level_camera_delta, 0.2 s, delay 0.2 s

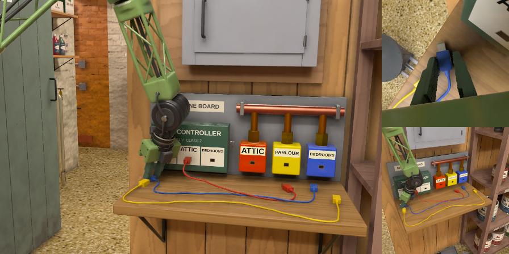R -117 360 1147, -27 90 33, 78 0 63, 26. Base. Camera 365, 0 17 99, 100 -1 0

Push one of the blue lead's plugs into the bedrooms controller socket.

R500500500500500500474 B500500500
